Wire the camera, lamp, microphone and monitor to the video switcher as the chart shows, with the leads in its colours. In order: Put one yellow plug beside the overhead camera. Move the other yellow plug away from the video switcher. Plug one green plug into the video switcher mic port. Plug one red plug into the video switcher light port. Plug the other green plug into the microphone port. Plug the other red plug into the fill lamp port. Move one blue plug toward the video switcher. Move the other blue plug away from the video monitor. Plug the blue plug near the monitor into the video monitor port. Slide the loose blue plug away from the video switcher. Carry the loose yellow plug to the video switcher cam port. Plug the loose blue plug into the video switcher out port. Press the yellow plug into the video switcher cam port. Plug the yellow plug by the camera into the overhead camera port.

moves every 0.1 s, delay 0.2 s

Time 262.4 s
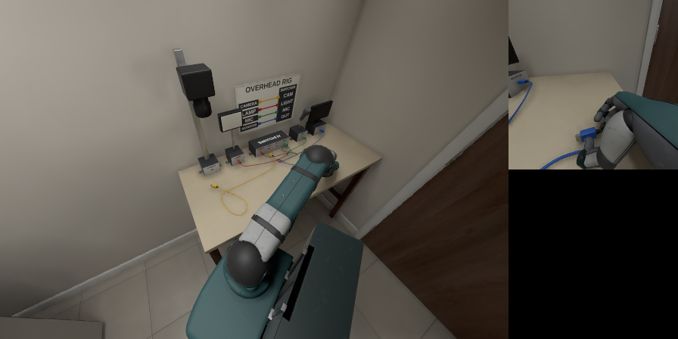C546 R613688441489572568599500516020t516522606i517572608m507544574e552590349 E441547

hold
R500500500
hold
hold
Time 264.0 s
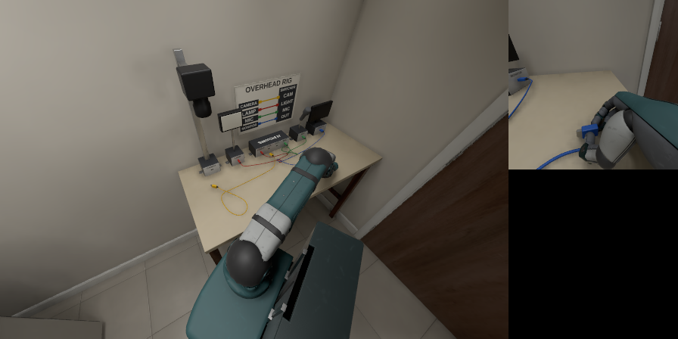C546 R613689442489572569599500516005t517531607i518559608m507543574e552592349 E441547

Rt502517491i504483489
Rt502518491i503484490m500500497
Rt502518490i504483490m500500497
Rt502519489i504482489m500500497
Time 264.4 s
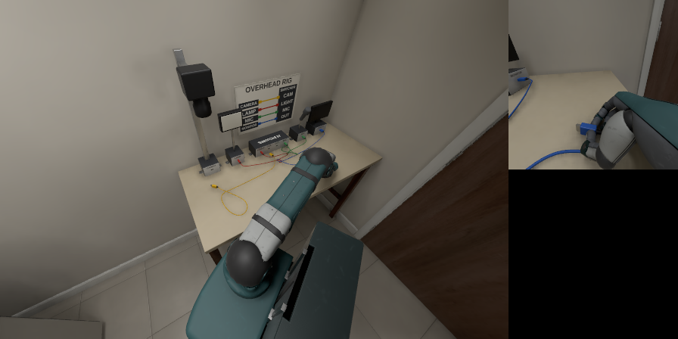C546 R613689442489572569599500516001t518534606i519556607m507544571e552592349 E441547

Rm500500497
Rm500500497
R497499492
R493497481i504482487m500500497
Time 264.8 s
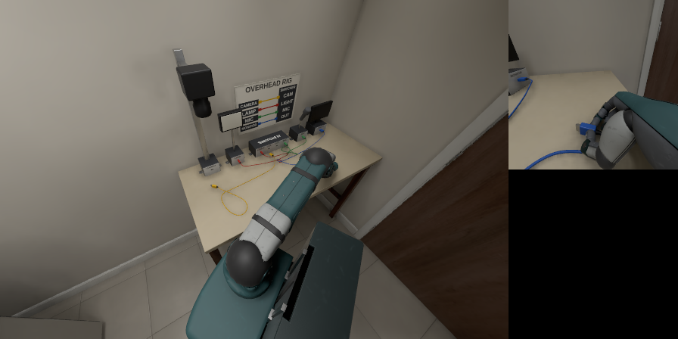C546 R613689442489572569599500516000t518534607i519556608m507544567e552592349 E441547

R488496471500501500500
R484496465500502500500
R481498463m500501498
R478500462500501500500
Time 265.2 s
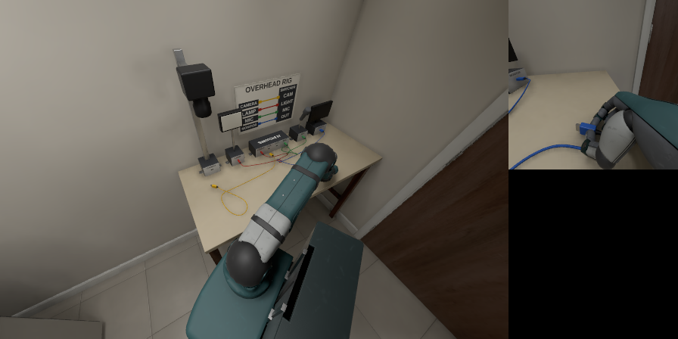C546 R609688431490572569599500514000t518534607i519556608m507544565e551583346 E441547

R476500464500501500500
R474500468
R472501472
R471502475500499500500
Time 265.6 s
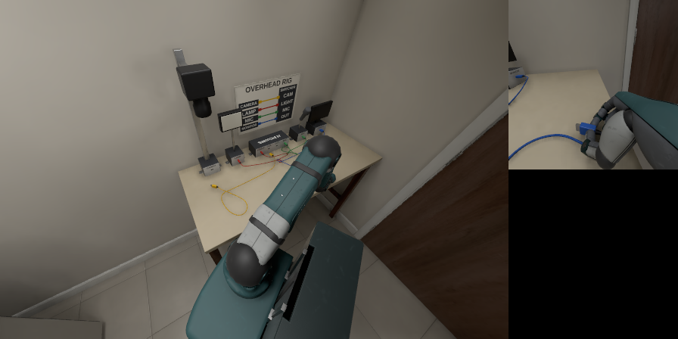C546 R600688415492572569599500512001t518534607i519556608m507545563e549574342 E441547

R474503480
R480504487
R488503494500499501500
R495502498
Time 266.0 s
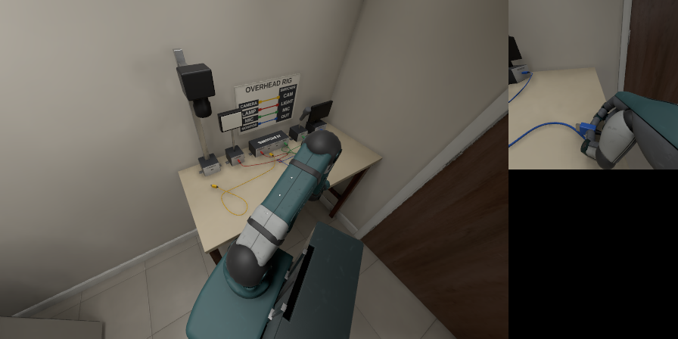C546 R589689406491572569599500513001t518534607i519556608m507545563e547570341 E441547

R498501500
hold
hold
hold
Rt501513492i503487491
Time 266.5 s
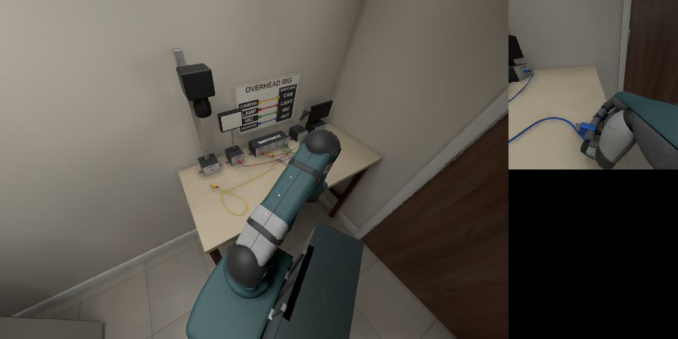C546 R588689405490572569599500514001t519534607i519556608m507545563e547570341 E441547

Rt500504498i501496498
Rt500499500i500501500
Rt500496500i500504500
Rt500494500i500505500
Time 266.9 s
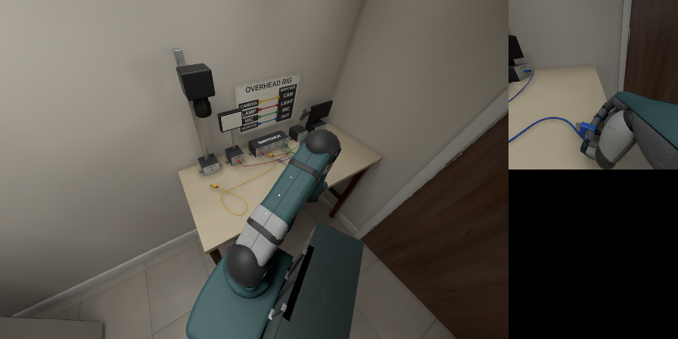C546 R588689405490572569599500514002t519533607i519557608m507545563e547570341 E441547

Ri500504500
Rt499500500i499504500m500499504
Rm500500506
Rm500500506
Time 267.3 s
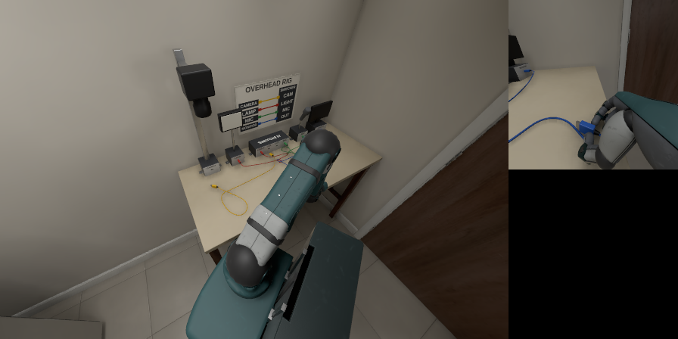C546 R588689405490572569599500514009t519529607i518561608m507544564e547570341 E441547

Rm499500506
Rm499499505
Rm500500502
R500499500m500500502
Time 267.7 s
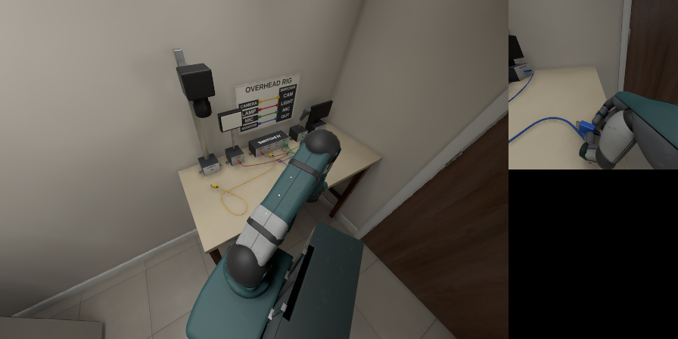C546 R588689405490572569599500514008t518530607i518563608m506543572e547570341 E441547

R500496500
R500492499
R500489496500500500500m500500501
R501488495
R501492497500500500500
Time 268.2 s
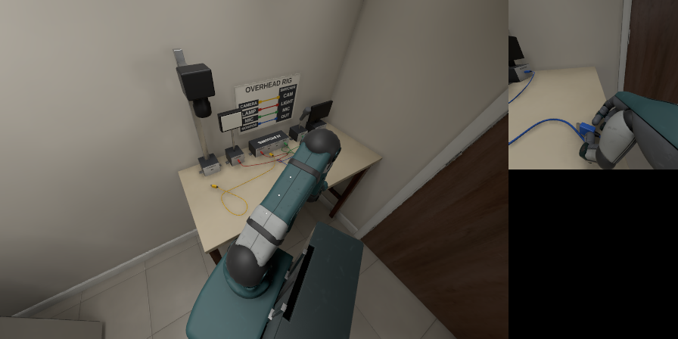C546 R588687405490572569599500514008t518531607i518563608m506543574e546568339 E441547

R500497499500500500500
R500500500
hold
hold
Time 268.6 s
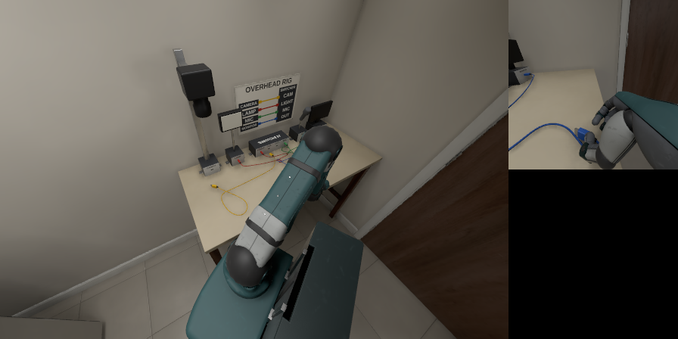C546 R588684404491572569599500513008t518531607i518563608m506543574e546566338 E441547

R500505506500499500500
R499510511500498500500
R499512508
R499510503
R500506500
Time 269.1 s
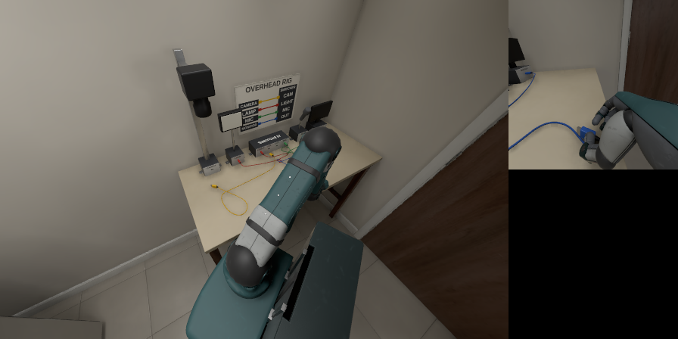C546 R588687406490572569599500515008t518531607i518563608m506543574e546569340 E441547

R500502500
hold
hold
Rt500505500i501494500
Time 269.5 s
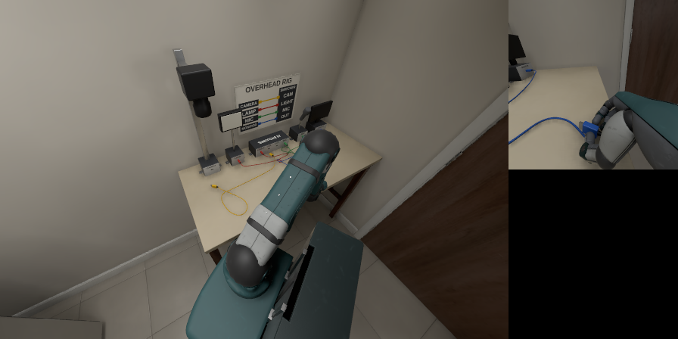C546 R588689407490572569599500515008t518531607i518563608m506543574e547571341 E441547

hold
Ri501494500
Ri501494499
Rt500501498i500496498
Rt501509493i502490493m500500497
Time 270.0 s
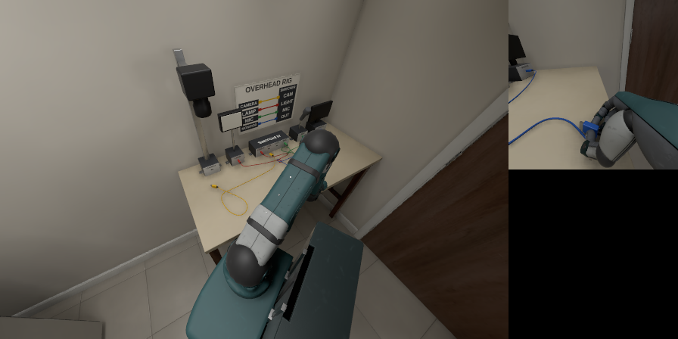C546 R588689407490572569599500515001t518534607i519558609m506543574e547571341 E441547

Rt502516489i503485489
Rt502518489i503484489m500500497
Rt502519489i503482489m500500497
Ri503482488m500500497
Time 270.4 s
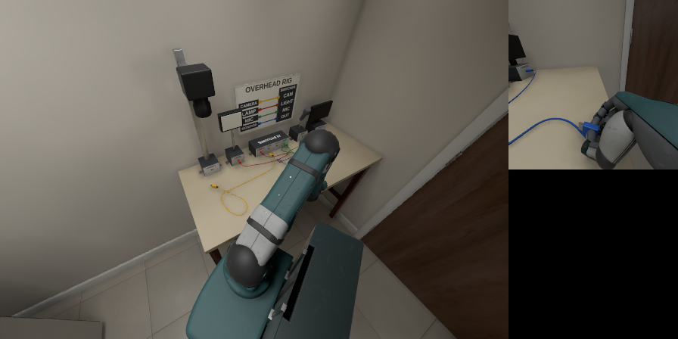C546 R588689407490572569599500515000t518534606i519556607m506543572e547571341 E441547

Rm500500497
Rt503519488m500500497
hold
Rm500500497
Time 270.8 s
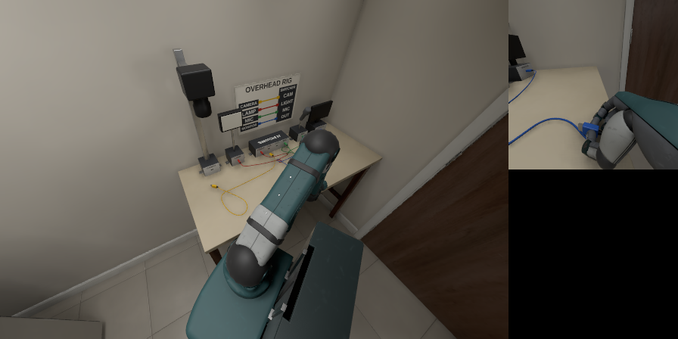C546 R588689407490572569599500515000t517535606i519556608m506544567e547571341 E441547

R502500501
R511499506500501500500
R522497511500502500500m500501498
R530497513500502500500
R533498514500503500500
